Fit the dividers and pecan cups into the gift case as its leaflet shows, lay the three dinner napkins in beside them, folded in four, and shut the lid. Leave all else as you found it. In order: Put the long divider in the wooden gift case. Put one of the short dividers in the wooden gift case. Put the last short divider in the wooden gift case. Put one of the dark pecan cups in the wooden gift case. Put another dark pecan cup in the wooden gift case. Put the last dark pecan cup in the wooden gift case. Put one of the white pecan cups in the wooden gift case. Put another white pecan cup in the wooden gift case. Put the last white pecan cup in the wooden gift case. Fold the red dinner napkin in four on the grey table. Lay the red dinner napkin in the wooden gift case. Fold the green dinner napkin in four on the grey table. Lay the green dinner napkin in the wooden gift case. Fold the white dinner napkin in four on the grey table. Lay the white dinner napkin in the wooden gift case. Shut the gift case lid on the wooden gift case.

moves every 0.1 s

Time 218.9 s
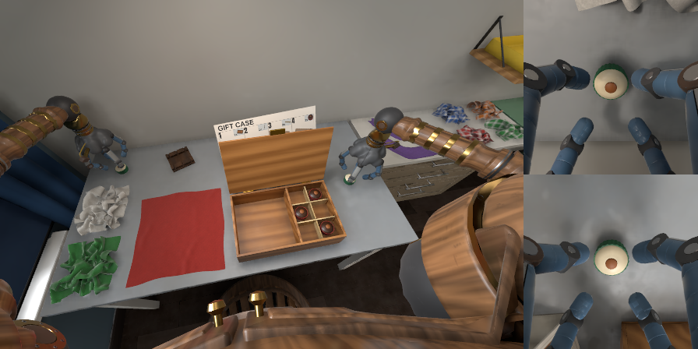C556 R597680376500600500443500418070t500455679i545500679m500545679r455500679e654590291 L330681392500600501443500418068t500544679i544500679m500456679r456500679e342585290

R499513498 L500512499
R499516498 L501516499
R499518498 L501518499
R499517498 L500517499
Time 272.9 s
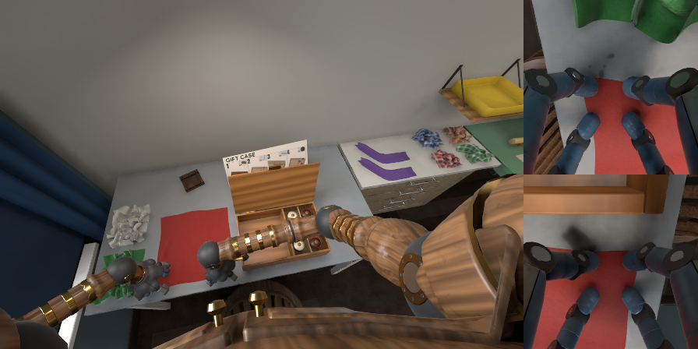C556 R453745291500600500443500418042t500469678i531500679m500531678r469500678e554658311 L385745279500600500418500557042t500530678i532500678m500469678r469500678e339615207

Rt500504500i495500500m500496500r504500500 L503502500t500496500i497500500m500504500r504500500
R500503498i495500500m500497501r504500501 L503502499t500496501i497500501m500504501r504500501
R499503498t500503501i495500500m500497501 L503502499t500497501i497500501m500504501r504500501
R499503499t500503501i495501501m499496501r504500501 L503502499t500496500i496500500m500505500r505500500
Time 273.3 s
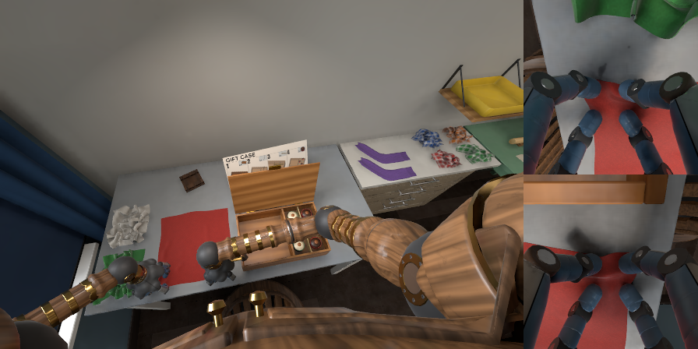C556 R452745290500600500443500418033t500474678i525499679m501526678r473499679e553658311 L386745279500600500418500557033t500526679i528500679m501473679r473500679e339615207

R499503499t500504500i495501500m499496500r504501500 L503502499t500495500i495500500m500506500r506500500
Rt500504500i495500500m499496500r505501500 L503502499t500495500i496500500m500506500r505500500
R499504499t500504500i494500500m500496500r505501500 L503502499t500496500i496500500m499505500r505500500e503505499
R499503499t500504501i495500500m500496501 L503502500t500496500i496500500m499506500r505500500
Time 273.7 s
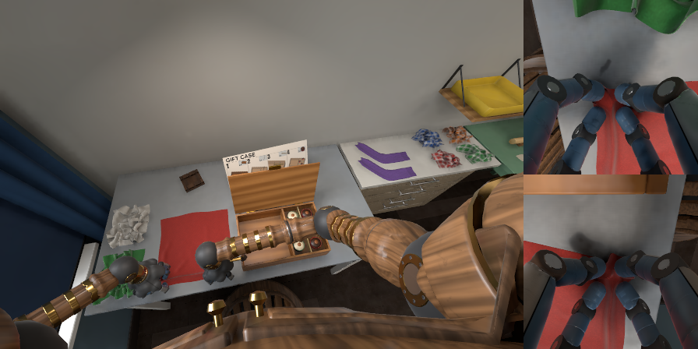C556 R452745290500600500443500418022t500479678i519499679m500521678r479500678e552658311 L387745279500600500418500557020t500519678i523500679m500480679r479500679e340616207

R499503499t500504501i495501500m500496501r504500501 L503502500t500496500i496500500m499506500r505500500
R499503499t500504500i495501500m500496500r504500500 L503502499t500496500i496500500m500505500r505500500
R499503499t500505500i495501500m499495500r505500500 L503502499t500496500i496500500m500506500r505500500
Rt500504500i494500500m499495500r505500500 L503502499t500496500i496500500m500505500r505500500
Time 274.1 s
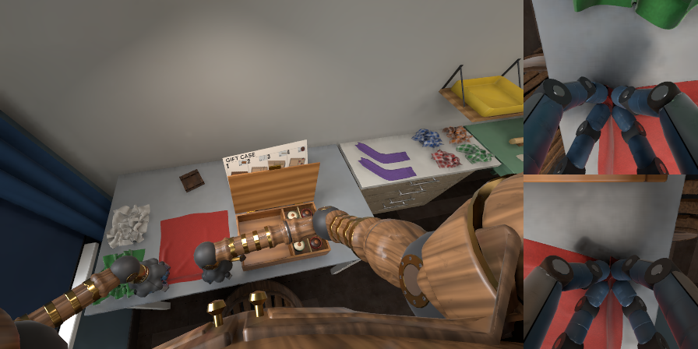C556 R451745290500600500443500418010t500486679i514499679m500515679r484500679e551659310 L388745279500600500418500557008t500514679i519501679m500486679r485500679e340617207

R499503499t500504500i494501500r505500500 L503502499t500496500i495499500m500506500r505500500
Rt500505500i494501499m500495500r505500500 Lt500495500i495499500m499506499r506500499
Rt500506500i498501499m500494500r506500500 Lt500495500i494499500m499502499r506499499
Rt500501499m500493499r502500499 L501503500t500494500i493499499r507499499
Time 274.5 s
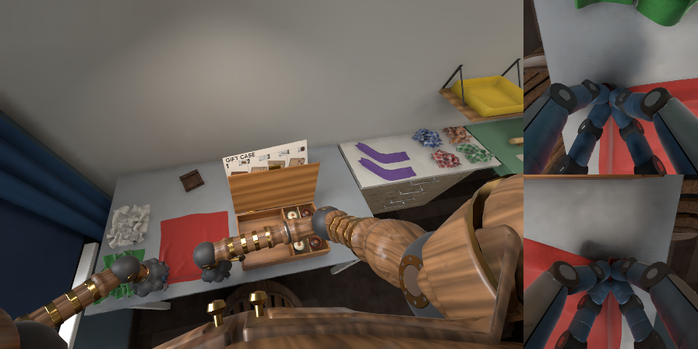C556 R450745290500600500443500418007t500487681i513500680m500513681r486500681e551659310 L388745279500600500418500557003t500510680i515501680m501487680r488501680e340617207

Rt500510494i485501492m500487492r514500492 Lt500493499i499499499r502499499
Rt500519489i473501485m500476484r525500484 Lt500492500
Rt500525485i466501477m500469477r534501477 Lt500491497i490500495m499511495r510500495
Lt500487490i478500489m499523487r523501487
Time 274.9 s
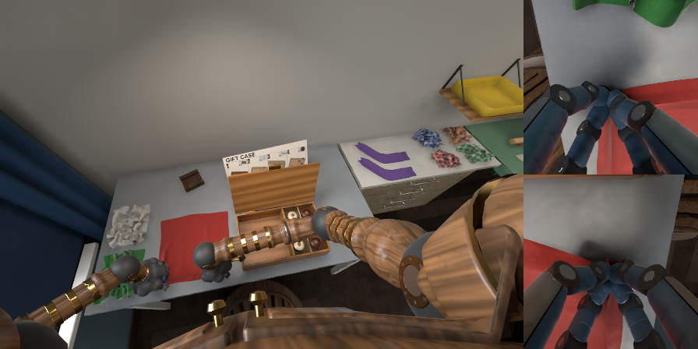C556 R450745290500600500443500418003t500488680i509500679m501511679r486501680e551659310 L388745280500600500418499557001t500506681i513500679m501486681r487499681e340617207

Lt500480484i469501481m499533478r534501478
Rm499470479 Lt500477483i469500479m499535476r535501476
Lt500477484m499533477
hold
